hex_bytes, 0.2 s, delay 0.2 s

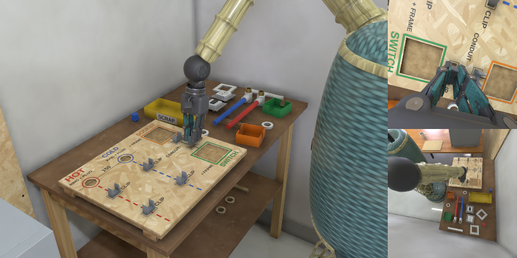R -24 663 1102, -9 99 -14, -82 1 57, 15. Base. Camera 739, -2 50 87, 100 3 0

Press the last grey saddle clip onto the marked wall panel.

80880081D800800800FFF800800800
